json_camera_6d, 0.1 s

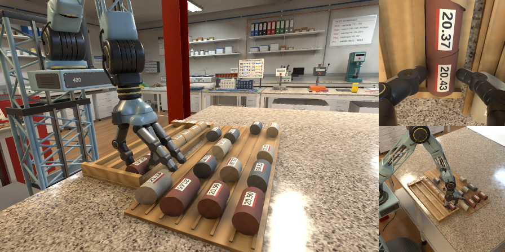R -139 98 582, 8 97 24, 90 4 -43, 43, tips 0 -34 175, 30 117 164, 0 32 178, -30 124 157. Base. Camera 301, -3 -96 -27
{"arm": {"position": [-0.139, 0.098, 0.582], "rotation": [0.423, -0.253, 0.870, 0.903, 0.037, -0.428], "gripper": 0.043, "thumb": [0.000, -0.034, 0.175], "index": [0.030, 0.117, 0.164], "middle": [0.000, 0.032, 0.178], "ring": [-0.030, 0.124, 0.157]}, "base": [0.000, 0.000, 0.000]}

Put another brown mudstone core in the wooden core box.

{"arm": {"position": [-0.132, 0.072, 0.568], "rotation": [0.423, -0.252, 0.870, 0.903, 0.034, -0.429], "gripper": 0.044, "thumb": [0.000, -0.034, 0.176], "index": [0.030, 0.118, 0.163], "middle": [0.000, 0.031, 0.178], "ring": [-0.030, 0.124, 0.157]}, "base": [0.000, 0.000, 0.000]}
